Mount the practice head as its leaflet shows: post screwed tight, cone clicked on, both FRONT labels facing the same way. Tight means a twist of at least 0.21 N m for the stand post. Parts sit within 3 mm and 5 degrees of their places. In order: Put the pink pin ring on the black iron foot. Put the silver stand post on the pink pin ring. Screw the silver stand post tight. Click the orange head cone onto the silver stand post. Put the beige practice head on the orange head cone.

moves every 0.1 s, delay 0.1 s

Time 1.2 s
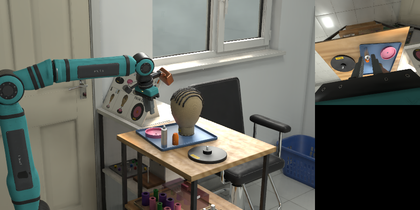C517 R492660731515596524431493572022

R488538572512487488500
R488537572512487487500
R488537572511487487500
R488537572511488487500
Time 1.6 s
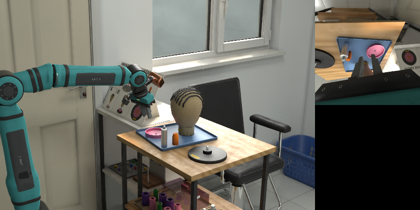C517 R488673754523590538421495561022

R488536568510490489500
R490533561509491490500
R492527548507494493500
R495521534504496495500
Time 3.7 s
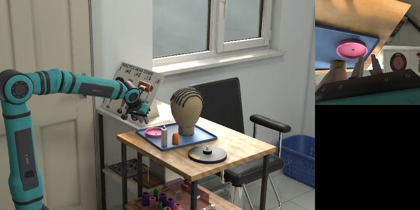C517 R485688780530581551414500551022

R503514505
R506524510
R507530512
R506529512
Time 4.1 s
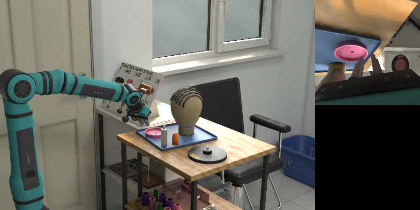C517 R487694783530581551414500551022

R505523509
R503513506
hold
hold
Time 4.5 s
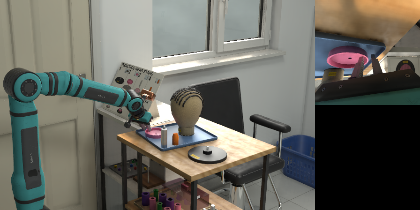C517 R488700785530581551414500551022

R499500499499500500478
hold
hold
hold
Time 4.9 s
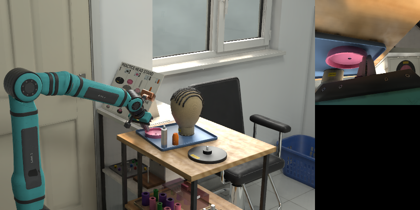C517 R488701785530581550414500551002

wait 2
R500488499
R500475497500501500500
R502456489499505501500
R505443478498509502500
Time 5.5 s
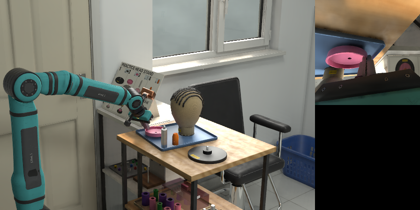C517 R488695784530582549415500552002

R510436467497513503500
R516437458496516504500
R527445452495518504500
R537455448495520504500
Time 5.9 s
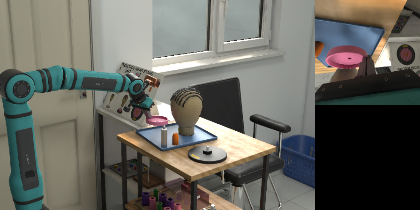C517 R493676773533585542424498565002

R548470447496520504500
R556483447497519503500
R562496449499517501500
R565504451500516499500
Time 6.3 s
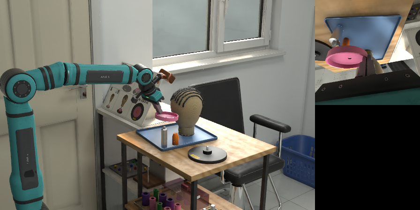C517 R509668757537587532439498579001

R566511452502514497500
R566515453503513496500
R566519454503511495500
R565521455503510494500
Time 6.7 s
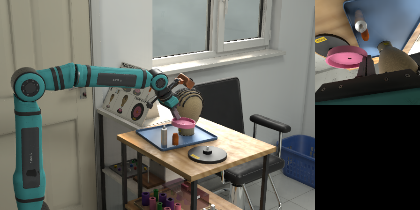C517 R530672742544585528451496587001

R561522457503509494500
R555522461502508495500
R542519469502507496500
R529516479
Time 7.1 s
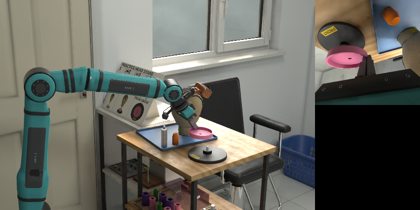C517 R548680729550582527459496591001

R516511488500503498500
R507508494
R502505498
hold
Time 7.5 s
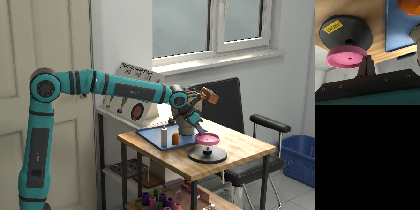C517 R552683726552581526461496592001

hold
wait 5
R498499501
hold
hold
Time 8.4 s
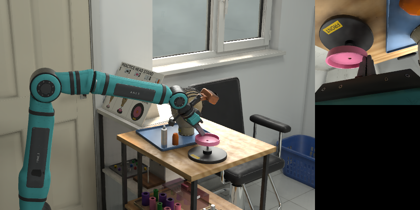C517 R552683727552581526461496592001

R499498500
hold
hold
R500505501499500499500
R500511501498500498500
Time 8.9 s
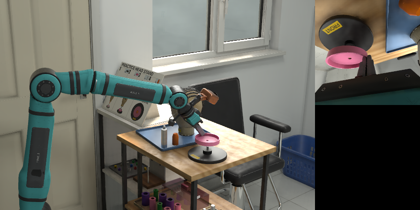C517 R552684727553581525461497592001

R500516502
R500517501498500499500
R499516500
R499515500
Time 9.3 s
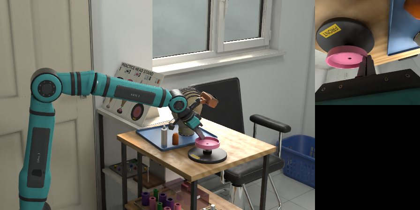C517 R552689727554581524461499592001

R499513500
R499511500
R499507500
hold
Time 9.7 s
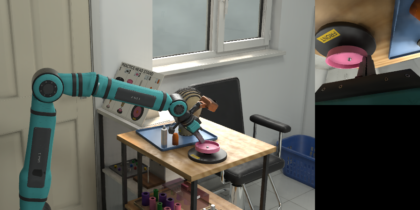C517 R553693727554581523461499592001

hold
hold
hold
R499499500500500500526
hold
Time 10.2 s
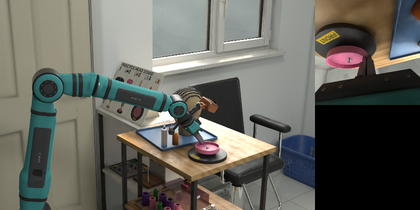C517 R553694727554581524461499592008

hold
hold
R497493499
R493484497499499500500
R487473496495493499500
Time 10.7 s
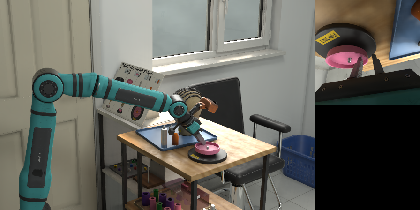C517 R552693727553581523461499592027

R482465497488482499500
R478462499482472499509
R476465501479464499500
R475468503479461499500
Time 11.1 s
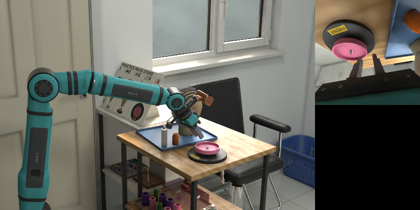C517 R547683726550584523444511582036

R474472505480459499500
R473473507481458500510
R473476508482457501500
R472478509482457502500
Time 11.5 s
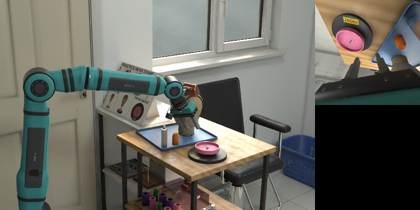C517 R539674728540589523415527545046

R472480509483457503500
R470481510483457504508
R469482510482458505500
R468484511482458506500
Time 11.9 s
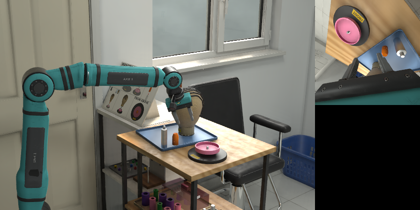C517 R530668730527594522404529495054

R466487512482458506500
R464491512483457507500
R462497513484457507500
R463506513485457507500
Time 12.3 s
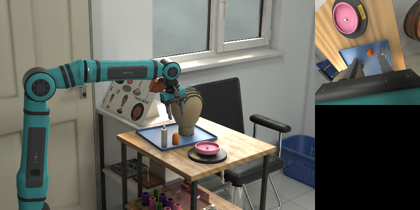C517 R520664734513598512417518447054

R465517512487457507500
R472524509490462507500
R482526506494471506500
R490521503497481505500
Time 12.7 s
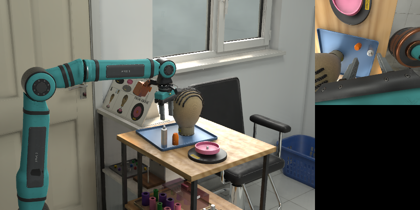C517 R510670738504600502448503414054

R496515501
hold
R499504499
hold
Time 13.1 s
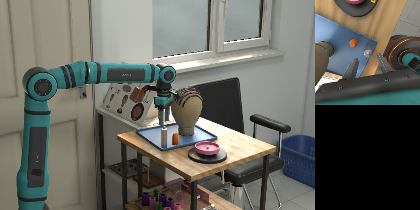C517 R508675738500600500459500409054

R499500500
hold
hold
R499508498
R500518497
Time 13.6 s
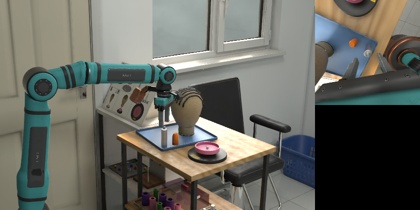C517 R508675738500600500459500409054

R500530497
R500537498499500500500
R500535498
R499529499
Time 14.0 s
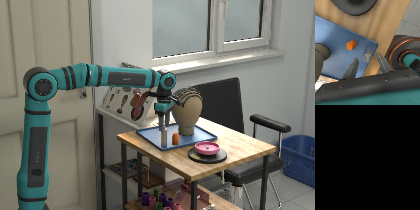C517 R509685738500600500459500409054

R499517499
hold
hold
R499500500500500500460
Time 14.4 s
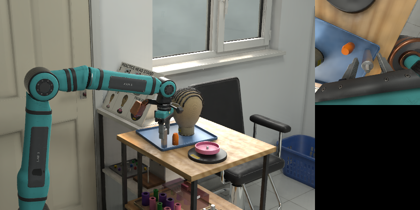C517 R509691737500600499459499409054

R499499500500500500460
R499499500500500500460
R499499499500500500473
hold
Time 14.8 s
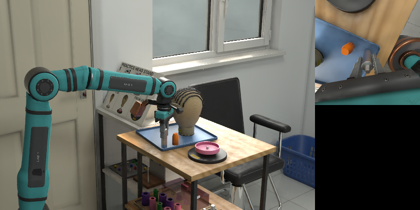C517 R509691737500600500459500409027

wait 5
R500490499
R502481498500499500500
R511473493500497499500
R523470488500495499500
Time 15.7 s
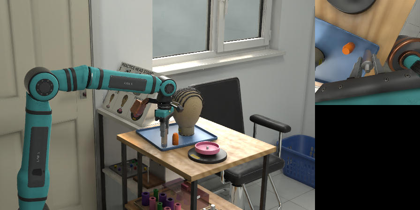C517 R510687737500600499460500408028

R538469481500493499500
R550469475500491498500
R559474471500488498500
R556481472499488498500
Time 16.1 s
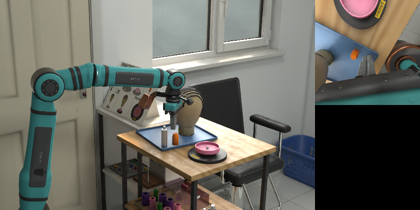C517 R524677730501600500469500405000

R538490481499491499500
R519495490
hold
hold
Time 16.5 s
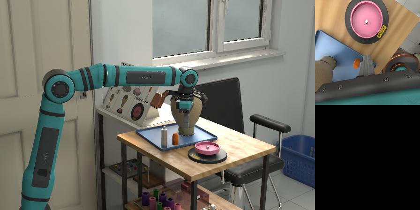C517 R533675725502600500476500403000

hold
R495492502500501500510
R489484504500502500531
R475476511500504500500
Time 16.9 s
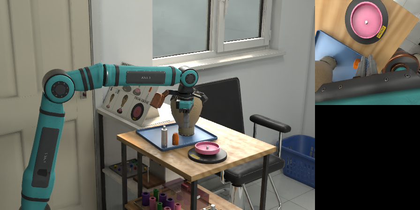C517 R533673726502600499476500403030

R462473518500506500524
R449479524500509500500
R443489526501511501500
R448505523501511502500
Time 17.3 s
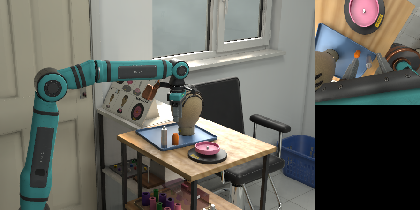C517 R519667732502600499468500405054

R460517518501510502500
R475522512
R487520506500504501500
R494514502
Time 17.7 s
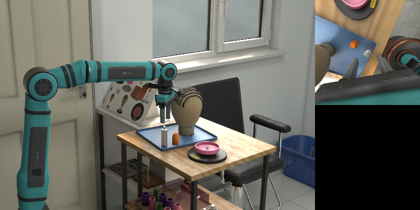C517 R509673737500600499459500409054

R497508500
hold
R499501500
hold
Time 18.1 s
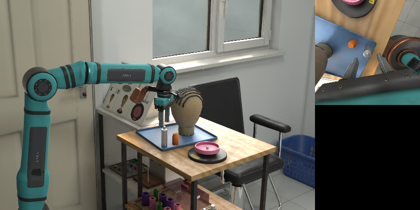C517 R508675737500600499459499409054

hold
R500509499501500500500
R500519499
R500531498
R500538498
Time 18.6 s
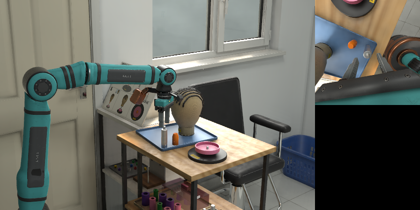C517 R509679737500600500459500409054

R500535499
R499529499
R499517500
hold
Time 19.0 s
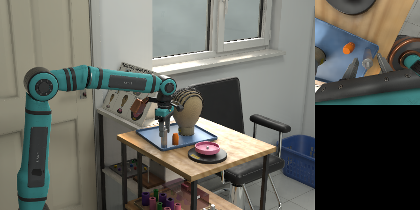C517 R509690737500600500459500409054

R499502500
R499500499500500500460
R499499499500500500460
R499499499500500500460
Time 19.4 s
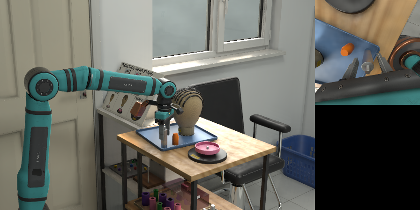C517 R509691737500600500459500409043

R499499500500500500467
hold
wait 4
R499490499
R502481498
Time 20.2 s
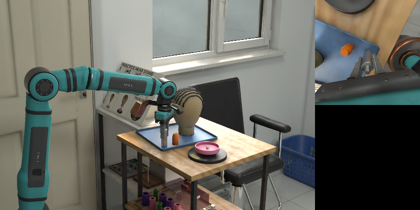C517 R509691737500600500459500409027

R511471494500496499500
R522466489500492499500
R537465481499486498500
R548466475499482497500
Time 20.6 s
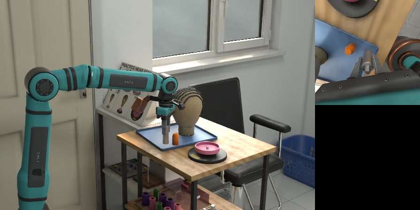C517 R513683735500600500463500407027

R558474471499480497500
R563482469499480498500
R566489468499483500500
R567492469500486501500
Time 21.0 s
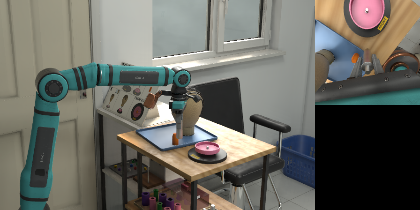C517 R531675726502600500484500401027

R563493471500489501500
R556494475500491501500
R543496481499494501500
R529499487499496500500
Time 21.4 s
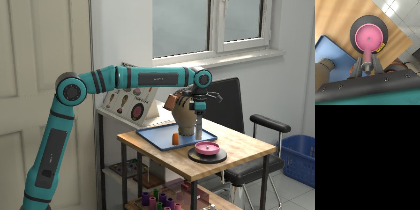C517 R551673717500600501497501400027

R515501493
R506502497
R501501500
hold
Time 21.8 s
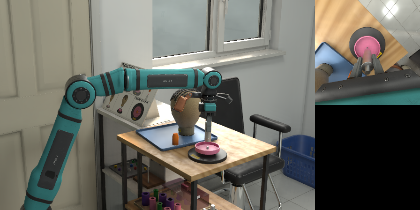C517 R557674714500600500499500400027

R499500500
hold
hold
hold
